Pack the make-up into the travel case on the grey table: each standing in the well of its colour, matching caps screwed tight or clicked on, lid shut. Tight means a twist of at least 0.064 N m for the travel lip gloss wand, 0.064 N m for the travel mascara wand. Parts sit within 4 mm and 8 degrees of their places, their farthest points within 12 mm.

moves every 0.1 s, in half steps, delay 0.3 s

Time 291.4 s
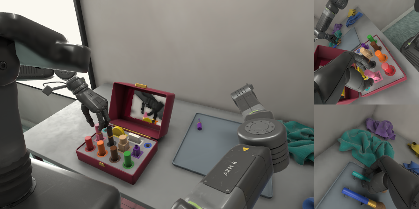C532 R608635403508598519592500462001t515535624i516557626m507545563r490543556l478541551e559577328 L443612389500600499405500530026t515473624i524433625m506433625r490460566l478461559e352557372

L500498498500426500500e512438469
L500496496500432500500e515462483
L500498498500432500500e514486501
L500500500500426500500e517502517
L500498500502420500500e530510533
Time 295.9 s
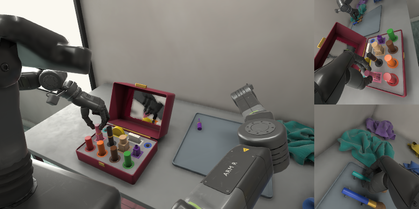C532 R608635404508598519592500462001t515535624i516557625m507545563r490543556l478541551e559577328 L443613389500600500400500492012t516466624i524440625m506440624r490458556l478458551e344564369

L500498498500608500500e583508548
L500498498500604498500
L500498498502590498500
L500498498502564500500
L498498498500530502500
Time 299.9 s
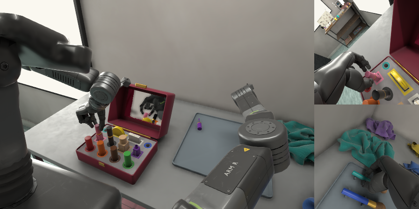C532 R608635403508598519592500462002t515535624i516557625m507545563r490543556l478542551e559577328 L444613389500600500585500447026t515474624i524433625m506433625r490460566l478461559e392536374

Lm500501500
L498500498500500500500t500496500i500504500m500505500
Lm500505500
Lt500496500i500504500m500505500
L498500498t500496500i500504500m500505500
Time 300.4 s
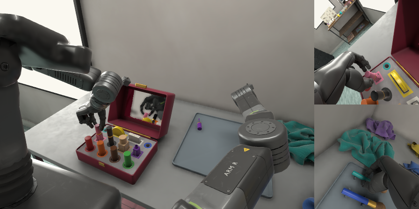C532 R608635403508598519592500462002t515535624i516557625m507545563r490543556l478542551e559577327 L444613389500600500586500449026t515474624i524433625m506433625r490460566l478461559e393536374

Li500504500m500505500
Lt500501500i500505500m500503500
Li500505500m500500499
L498498500500504500500i500505500
L498498500500530500500t501494499i499502499m500503499
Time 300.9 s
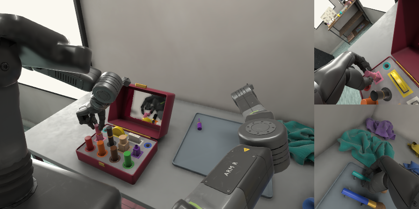C532 R608635403508598519592500462002t515535624i516557625m507545563r490543556l478542551e559577327 L444613389500600500586500449014t515469624i524440625m507440626r490460566l478461559e393536374

L498498498500558500500t502482495i498506497m499509497r500499498l501500498
L496500498500582500500t502480494i498507497m499510497r500500497e444502497
L496498498500598498500t502480493i498509497m499510496r500500497l501500497
L498498498500604498500t501478492i498511496m500511495r500500497e406518493
L498498498500604500500t501475490i497513495m500512494r500500497l500500498
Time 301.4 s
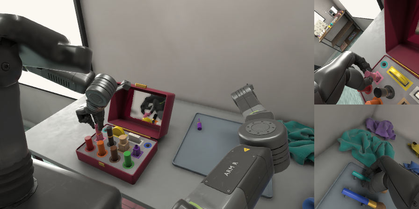C532 R608635403508598519592500462002t515535624i516557625m507545563r490543556l478542551e559577328 L444613389499600500569500427012t516469624i524442625m506442625r490460565l479461558e390536374

L498498498500604500500t501472489i497514494m499513493r500500497l500500498e389542488
L498498498500604498500t502471488i497515494m498514493r500500497l500500498
L498498498500604498500l500499498e393560478
L496500498500602500500t502472488r500499497l500499498
L498498500500596500500
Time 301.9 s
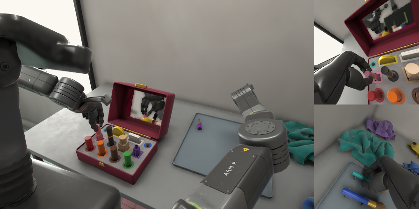C532 R608635403508598519592500462002t515535624i516557625m507545563r490543556l478542551e559577328 L444613389499600500483500401010t516468624i523442625m506443625r490460560l479460555e366541372

L498498500500588498500t500473489m502514493l500499498
L498498500500582498500
L498498498498582498500t496473488m501513493r499499499e486552509
L500498496498582500500e499564524
L500498496498580500500t491473488i496517493m498512493r500498499e514562529
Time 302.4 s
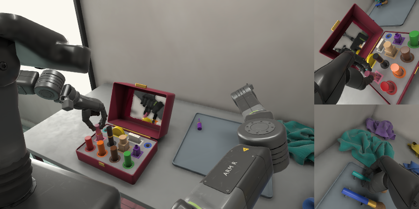C532 R608635403508598519592500462002t515535624i516557625m507545563r490543556l478542551e559577328 L443613389500600501414500448009t520467624i524442626m506444625r490459557l478459552e345556367

L500498494498574500500
L500498494498552500500t487474488i496518492m499509494
L500498494498526500500
Lt485477489i495519492
hold
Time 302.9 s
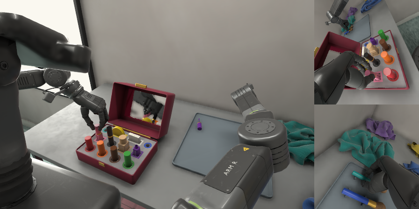C532 R608635403508598519592500462002t515535624i516557625m507545563r490543556l478542551e559577327 L443613390500600501401500513005t525464623i525440626m504447623r490457556l478459551e345569371

Lt483477490m501508496r499500500
R500490496 Lt493486495i498512495m501505497
R498474496t501513496i502487495 L498500496t498498499i500502499m500501499r501500500
R490462495500496498500t501512496i502488495 Lt499501500i500499500m500499500r501500500
R472460491496488492500 Lt498502500i500499500m500498500
R451466487493480486500i502488496 L500492496t498502500i500499500m500497500
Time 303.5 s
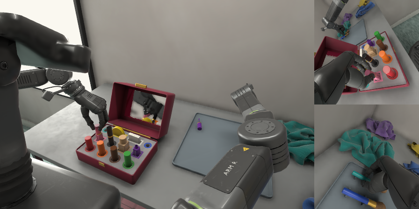C532 R608635404508598519592500462002t515535624i516557625m507545563r490543556l478542551e559577327 L444613390501600501402501519006t525464623i524439626m505448623r490457556l478459551e346570373

R437474481491474482500i502489496e520460465 L500476498t499502500i500498500m500496501
R429478480489468481500e516460467 L500454498t496508500i499494499m500487501r499501502l500501501
R425478478489468481500e511466473 L500434498t493512501i499491499m501482502r499501504l500501503
R425480478489468481500e507470478 L500418498t492509501i499494499m501487501r500503505l501503504
R425478478489468481500 L500402500t494504501i500498500m501495501r500501506l501501505
